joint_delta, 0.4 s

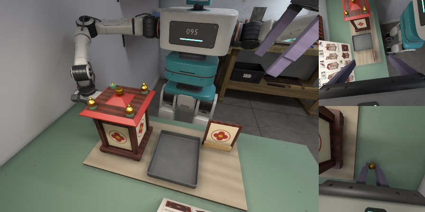R joints 96 62 -117 98 -91 68 29, 449 -364 30, 0 0 -100, 11 -99 0, 25. L joints 131 60 -94 98 -51 103 -36, 386 246 409, 2 -31 -95, -100 -8 0, 128. Torso joints 370. Base. Camera 840 122 552, -73 -28 -62, -37 93 1

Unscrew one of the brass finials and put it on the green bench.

R479493498488492479500513 L500499500499500500500500 B500500500
